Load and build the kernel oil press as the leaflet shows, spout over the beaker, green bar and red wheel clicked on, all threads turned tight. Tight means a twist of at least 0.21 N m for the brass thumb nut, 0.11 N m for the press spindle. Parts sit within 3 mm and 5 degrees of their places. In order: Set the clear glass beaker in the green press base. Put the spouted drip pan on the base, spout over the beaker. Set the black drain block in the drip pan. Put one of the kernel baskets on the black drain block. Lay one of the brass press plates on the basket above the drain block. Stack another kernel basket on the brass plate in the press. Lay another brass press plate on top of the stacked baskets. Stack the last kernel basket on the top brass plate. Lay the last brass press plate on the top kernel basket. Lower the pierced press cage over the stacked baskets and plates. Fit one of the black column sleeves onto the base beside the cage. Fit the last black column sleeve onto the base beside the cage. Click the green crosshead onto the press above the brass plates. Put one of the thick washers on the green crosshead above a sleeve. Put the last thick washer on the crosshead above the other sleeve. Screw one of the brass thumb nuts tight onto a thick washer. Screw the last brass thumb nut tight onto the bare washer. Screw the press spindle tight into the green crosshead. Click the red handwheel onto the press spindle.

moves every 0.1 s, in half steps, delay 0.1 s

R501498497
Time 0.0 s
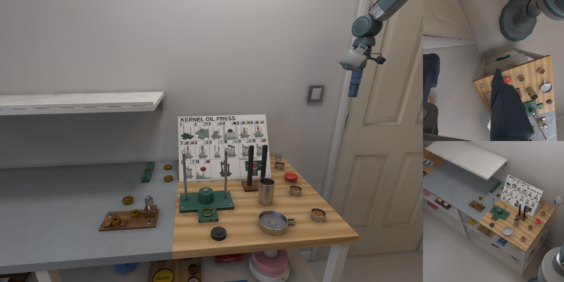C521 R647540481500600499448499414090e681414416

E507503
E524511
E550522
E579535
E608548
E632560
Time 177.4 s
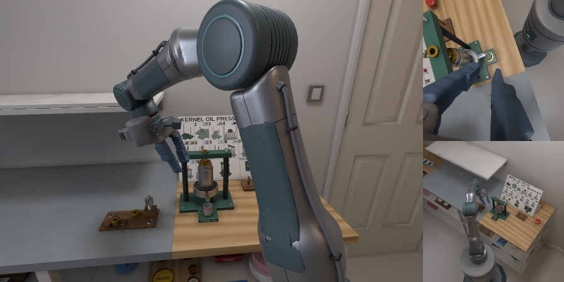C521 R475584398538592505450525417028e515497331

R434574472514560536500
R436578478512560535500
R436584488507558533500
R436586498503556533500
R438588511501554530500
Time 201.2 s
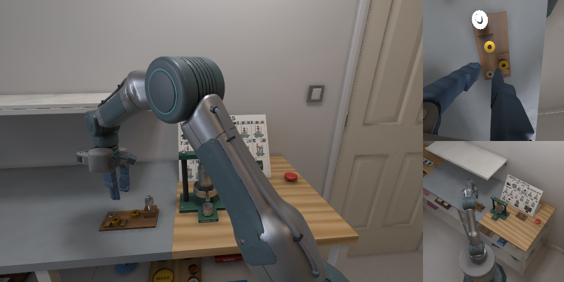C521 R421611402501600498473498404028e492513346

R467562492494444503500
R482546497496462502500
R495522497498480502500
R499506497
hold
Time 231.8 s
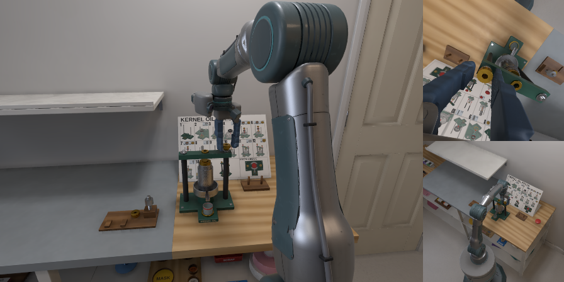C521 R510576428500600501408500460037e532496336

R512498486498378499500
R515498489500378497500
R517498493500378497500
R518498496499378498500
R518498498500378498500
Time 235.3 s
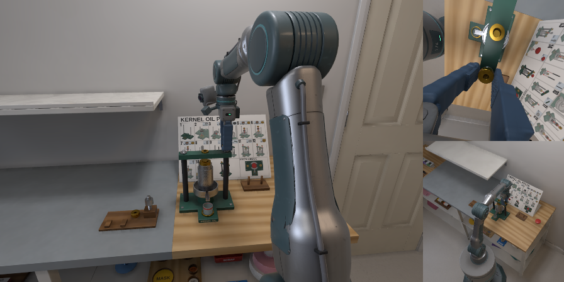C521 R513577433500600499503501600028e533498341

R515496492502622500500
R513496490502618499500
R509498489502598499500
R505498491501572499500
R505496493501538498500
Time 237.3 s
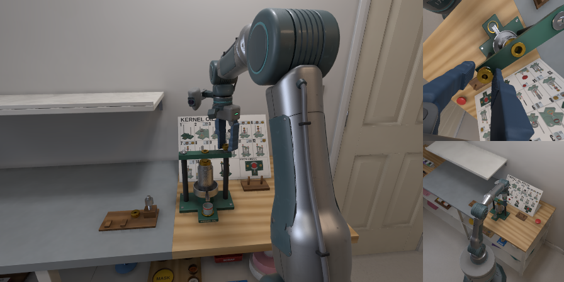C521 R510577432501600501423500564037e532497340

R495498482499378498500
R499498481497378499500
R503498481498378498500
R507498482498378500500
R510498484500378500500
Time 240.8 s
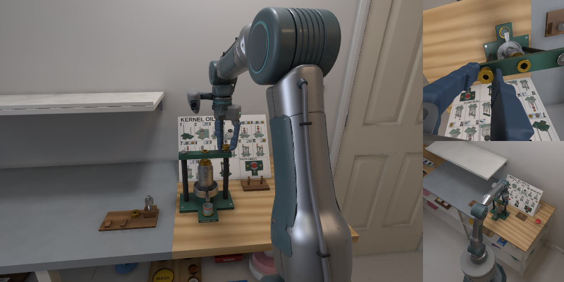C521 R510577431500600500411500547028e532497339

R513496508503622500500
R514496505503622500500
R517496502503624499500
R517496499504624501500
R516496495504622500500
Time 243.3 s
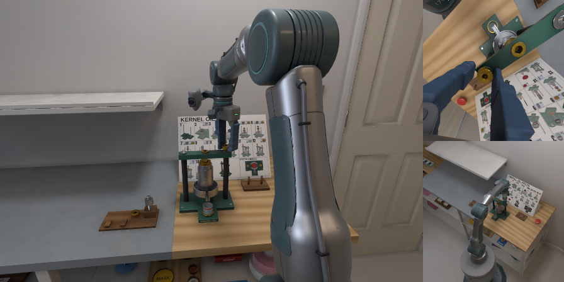C521 R510577432501600501424500565036e532497340

R495496482499378498500
R500498480500378500500
R503498481498378500500
R507498482498378498500
R511498484499378498500
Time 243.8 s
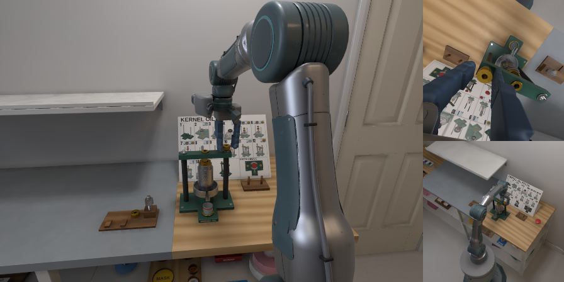C521 R510577428499600501408500461036e533496336

R514498487499378497500
R516498490498380499500
R517498492499380498500
R518496496499378498500
R518496498500378498500
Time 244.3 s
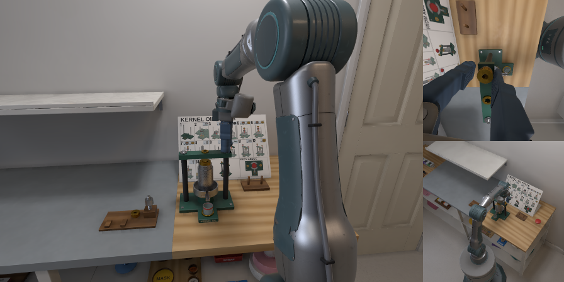C521 R513577425499600500493500400036e534495334

R516498504500378498500
R515498508500382498500
R510498507501402498500
R505498504500432500482
R500498500500484500500
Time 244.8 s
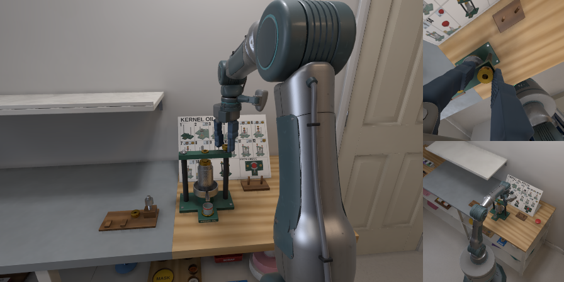C521 R517577427500600499579500439036e534496335

R497498495503536501500
R493498493503578501500
R489498491501604502500
R488498493502616501500
R487498495501618503500
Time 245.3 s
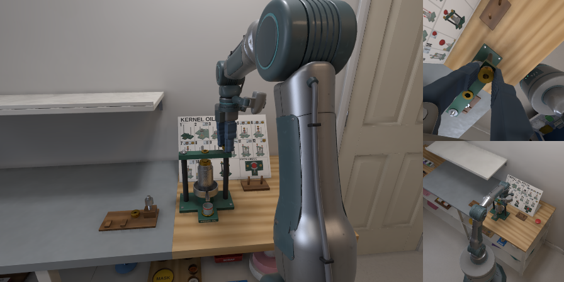C521 R515577426500600500538500408029e534495335

R486498498501616502500
R486498501502616502500
R488498504502616502500
R490498506503618503500
R491496508504618502500
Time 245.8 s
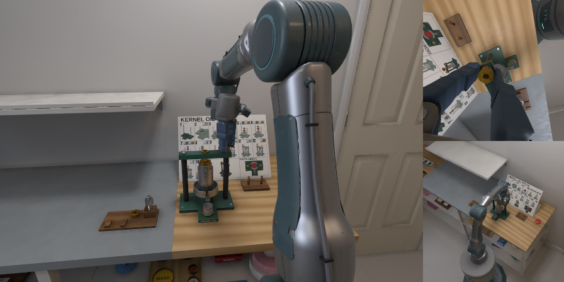C521 R511577427500600500438500421029e533496335

R493496510501616501500
R495496511502616501500
R500496513502616501500
R502496512502618500500
R505496512502618500500
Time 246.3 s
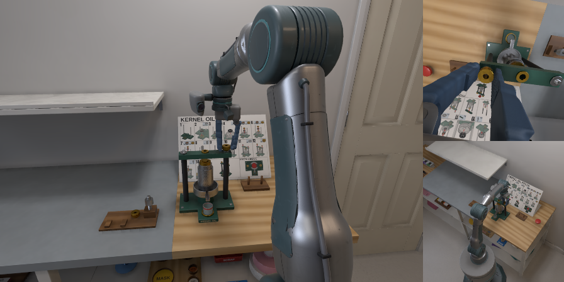C521 R510577430500600500401500515029e532497338

R507496510502616501500
R511496508503616501500
R512496505503618500500
R513498503503620500500
R515498501500620500500
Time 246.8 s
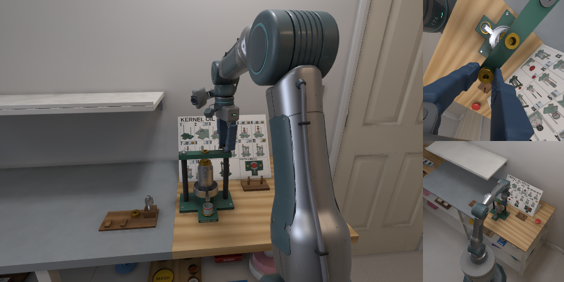C521 R512577433500600500463500593029e532498340

R518498497500620500500
R517498493500620500500
R515498492502616500500
R511498490502596499500
R506498491502570499500
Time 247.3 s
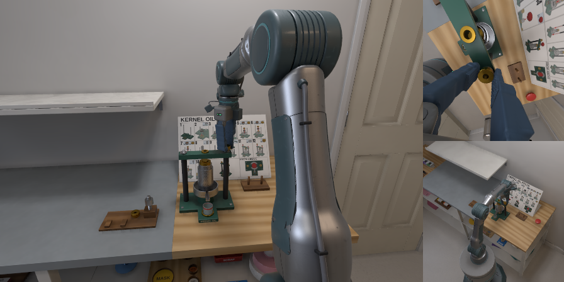C521 R516577432500600499561500579029e533497340

R503498495500548500500
R503498494500530500500
R501498496500516500500
hold
hold
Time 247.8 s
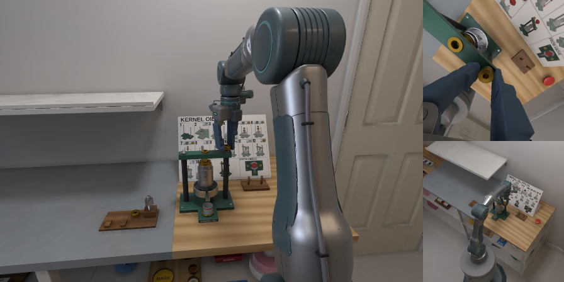C521 R516577431500600500582500557028e534497339

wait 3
R500500497
hold
hold
R500500497500508500500
R501500496500514500500
R501500496500512500500
hold
hold
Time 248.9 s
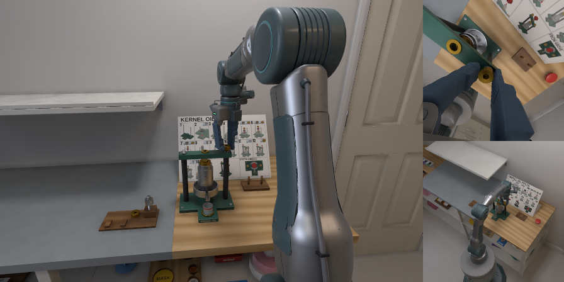C521 R516577431500600500586500552028e534497339

R501500496500510500500
R501500496500516500500
R500500496500512500500
hold
hold
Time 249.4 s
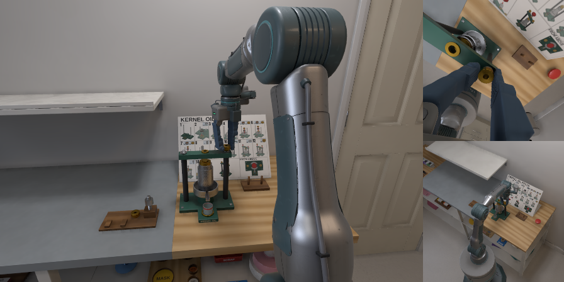C521 R517577431500600500589500546028e534497339

R501500498500502500510
R501498498500502500509
hold
hold
hold
hold
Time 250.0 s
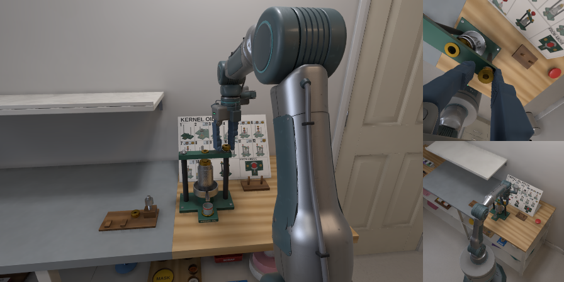C521 R517577431500600499589500545037e534497339

hold
R504498497
hold
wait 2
R497498501500480500500
R496498503500456500500
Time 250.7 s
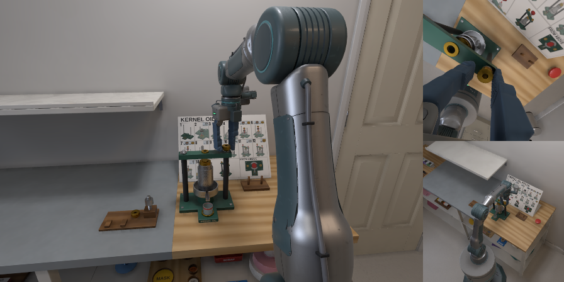C521 R517577431500600499589500545037e534497339

R494498506500430500500
R492496507500414500500
R492496503500420500500
R493498500500440500482
R496498497500468500500
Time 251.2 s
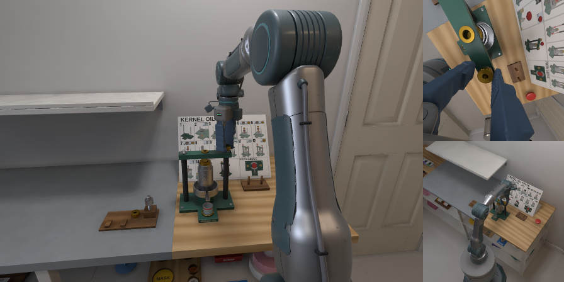C521 R515577433501600500549500587037e533498340

hold
hold
hold
hold
R499498498500502500500
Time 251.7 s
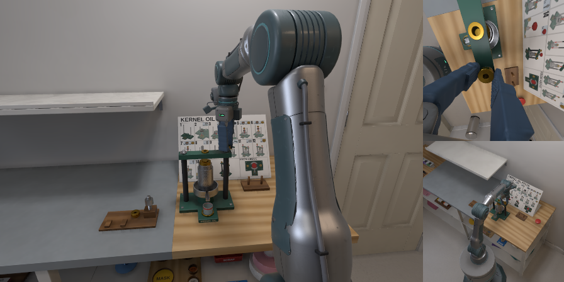C521 R515577433501600500536500593029e533498340

R501498497500516500500
R503498497500532500500
R504498494501552502500
R507498492501562502500
R507498491500558500500
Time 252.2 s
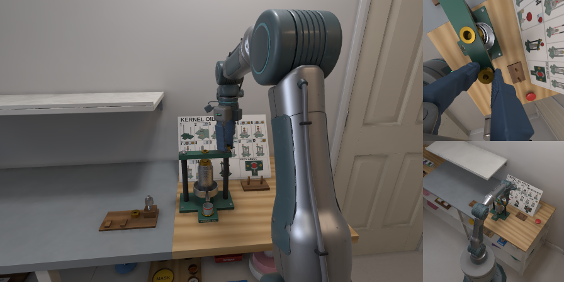C521 R515577433500600500559500581028e533497340

R504498492500546500500
R500498494500526500500
R501498496
R500498497500504500500
hold
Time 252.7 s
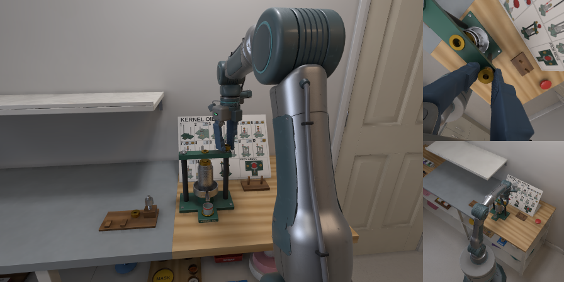C521 R516577432500600500578500563029e534497339

hold
R501498496500508500500
R501498496500516500500
R501498496500514500500
hold
hold
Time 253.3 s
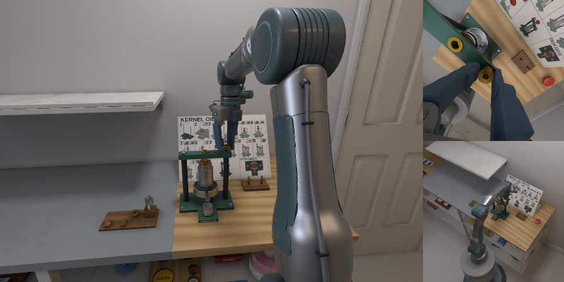C521 R516577432500600500582500557028e534497339

R500498497500502500510
R500498497500502500508
hold
R500498497500500500500
hold
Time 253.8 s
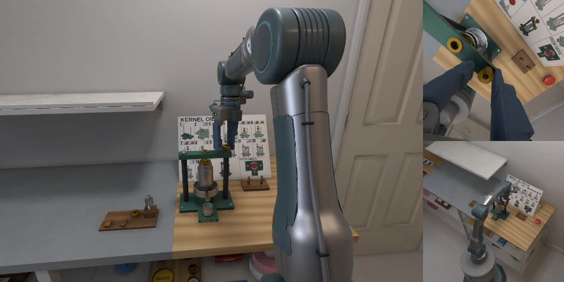C521 R516577432500600500583500556036e534497339

hold
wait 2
R498498499500478500500
R498498503500454500500
R492498506500426500500
R490498507500406500500
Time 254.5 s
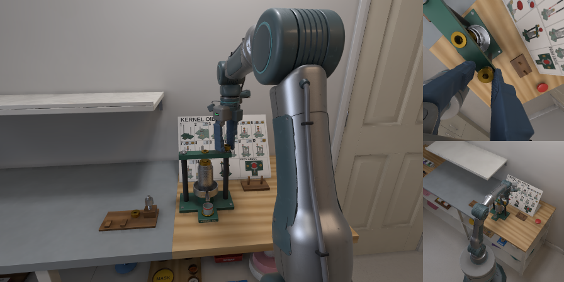C521 R516577432500600499568500573037e534497340

R488496504500396500500
R487496502500394500500
R485498500500394500500
R486498497500394500500
R487498492500394500500
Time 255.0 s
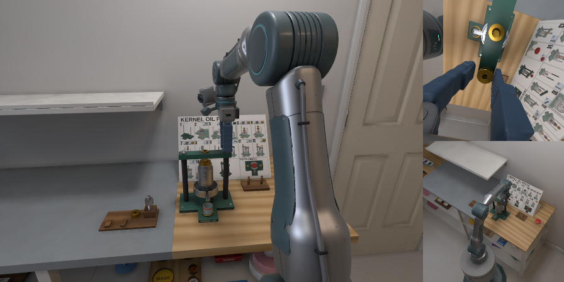C521 R512577433501600500481500598037e532498341

R488498490500398500500
R494498490500416500500
R498496490500442500482
R502496496500486500500
R504498499500530500500
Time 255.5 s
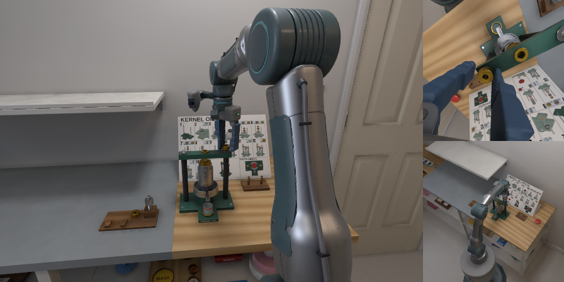C521 R510577432500600501421499561036e532497339

R508500504500568500500
R513498505500592500500
R513498503499604502500
R513498501501606503500
R515498499502604501500
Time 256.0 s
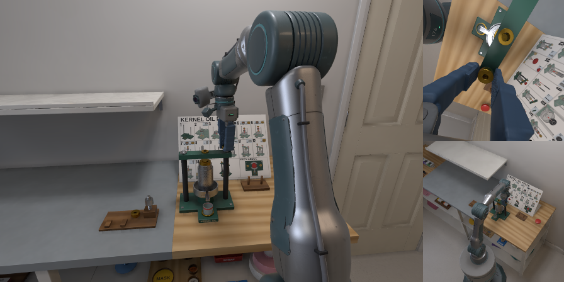C521 R512577433500600500478500598029e532498341

R515498496502604500500
R514498493502604500500
R512498491502604500500
R509498490500584500500
R506498491500562500500
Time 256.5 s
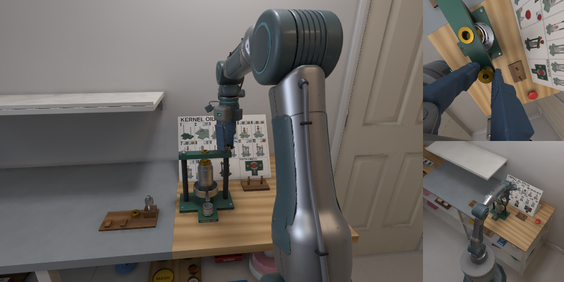C521 R516577432500600500563500578029e533497340

R502498493500544500500
R501498496500528500500
R501498496500514500500
hold
hold
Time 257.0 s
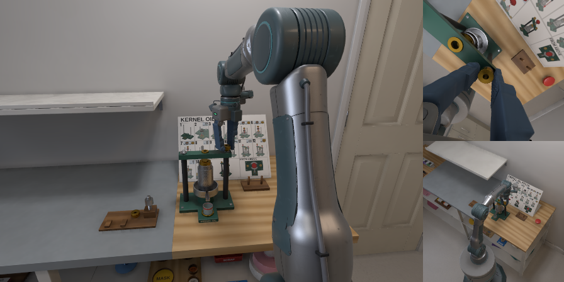C521 R516577432500600500582500557028e534497339

R501498496500516500500
R502498494500526500500
R501498496500520500500
R499498497500508500500
hold
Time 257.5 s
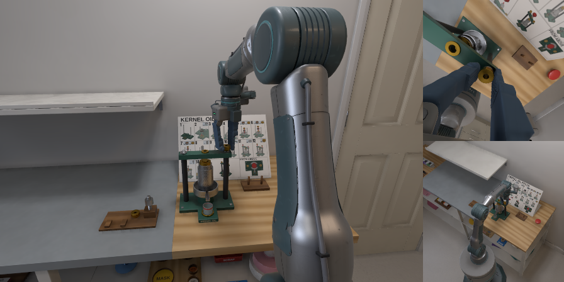C521 R517577431500600499588500547028e534497339

hold
R501498498500502500510
R501498498500502500509
hold
hold
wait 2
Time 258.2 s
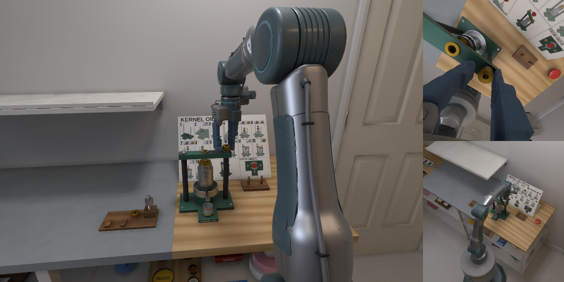C521 R517577431500600499589500546037e534497339

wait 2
R501472498
R502446497500496500500
R493428487502476501500
R479428476500456500503
R455434466500438500500
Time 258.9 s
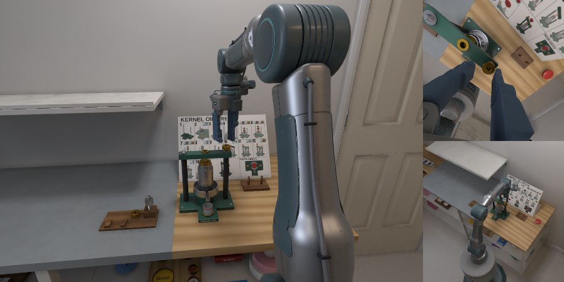C521 R516567430500600500583500556037e534496337

R436448462500428500500
R424468462500424500500
R419482467500422500500
R420496471498420501500
R422506475498420501500
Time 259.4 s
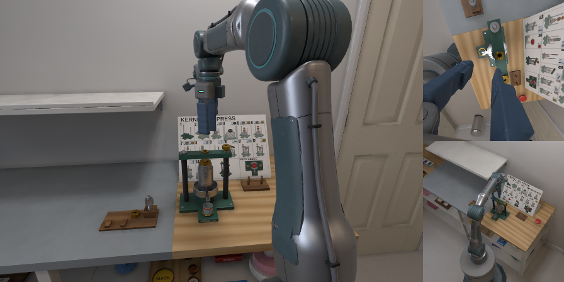C521 R498557421501600500531499595040e531495332

R425512479498420500500
R427516482498420502500
R431518484498420502500
R433522486500420502500
R434524488499420502500
